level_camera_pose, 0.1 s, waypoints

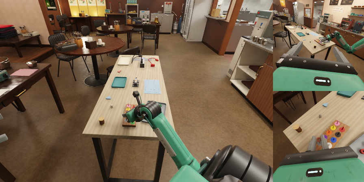R -56 532 571, -57 61 55, 69 0 72, 19. L -441 344 307, 72 7 69, 70 1 -72, 110. Camera 597, 0 55 83, 100 0 0
R486633393443561555569500572019 L390586327572507569570501428110

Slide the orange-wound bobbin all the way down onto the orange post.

R486632396436561547559500580000
